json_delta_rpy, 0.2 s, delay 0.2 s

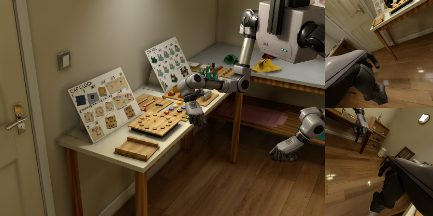R 461 -81 88, -4 18 -98, 27 95 16, 28, tips 15 17 108, 24 76 110, 5 43 74, -11 40 66, -27 38 60. L 300 331 57, 0 0 -100, -87 50 0, 28, tips 16 -17 109, 24 -76 110, 5 -43 74, -11 -40 65, -27 -38 59. Base. Camera 1546 1363 1037, -47 -78 -42, -86 51 0

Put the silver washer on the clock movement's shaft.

{"right": {"position": {"x": 16.0, "y": -40.7, "z": 16.5}, "rotation": {"roll": -0.5, "pitch": 1.6, "yaw": -7.9}, "grip": 0.25, "thumb": {"thumb_x": -0.1, "thumb_y": 2.9, "thumb_z": 0.0}, "index": {"index_x": 0.1, "index_y": -1.0, "index_z": 0.0}}}
